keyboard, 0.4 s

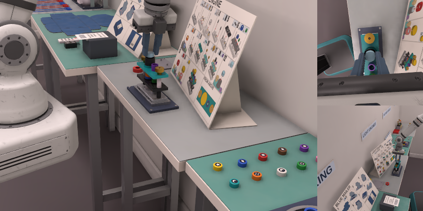R -15 335 1085, -11 97 23, 92 1 40, 23. Base. Camera 481, 1 42 91, 100 -2 0

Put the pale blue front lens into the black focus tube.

> f8 w1 x3
